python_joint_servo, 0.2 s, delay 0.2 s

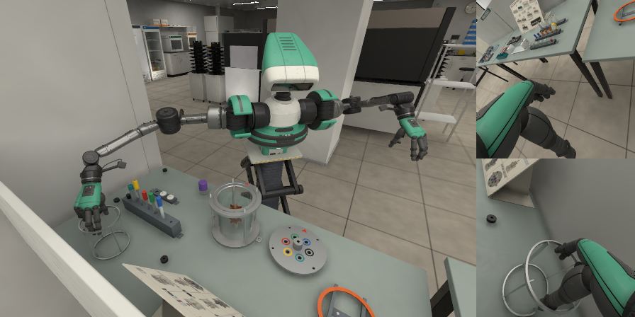R joints 94 103 -99 53 138 -56 -66, 323 -768 130, 9 -1 -100, 100 0 9, 87, tips 15 -1 125, 24 104 125, 6 97 127, -10 40 66, -22 39 60. L joints 116 122 -84 132 91 -75 10, 340 440 263, 0 0 -100, -100 0 0, 96, tips 15 12 123, 21 -106 124, 4 -106 125, -13 -107 122, -28 -104 102. Torso joints 216. Base. Camera 963 -412 703, -84 19 -51, 22 97 -1
right.servo_j([1.640, 1.796, -1.728, 0.926, 2.411, -0.980, -1.159])
right.gripper.move(0.087)
right.move_thumb(0.015, -0.001, 0.125)
right.move_index(0.024, 0.104, 0.125)
right.move_middle(0.006, 0.097, 0.127)
right.move_ring(-0.010, 0.040, 0.066)
right.move_little(-0.022, 0.039, 0.060)
left.servo_j([2.024, 2.128, -1.464, 2.301, 1.584, -1.304, 0.181])
left.gripper.move(0.096)
left.move_thumb(0.015, 0.012, 0.123)
left.move_index(0.021, -0.106, 0.124)
left.move_middle(0.004, -0.106, 0.125)
left.move_ring(-0.013, -0.107, 0.122)
left.move_little(-0.028, -0.104, 0.102)
torso.move(0.216)
base.move(0.000, 0.000, 0.000)

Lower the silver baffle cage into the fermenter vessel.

right.servo_j([1.639, 1.797, -1.725, 0.929, 2.408, -0.980, -1.157])
right.gripper.move(0.096)
right.move_thumb(0.015, -0.033, 0.112)
right.move_middle(0.005, 0.133, 0.114)
right.move_little(-0.021, 0.039, 0.060)
left.servo_j([2.024, 2.128, -1.465, 2.301, 1.585, -1.304, 0.180])
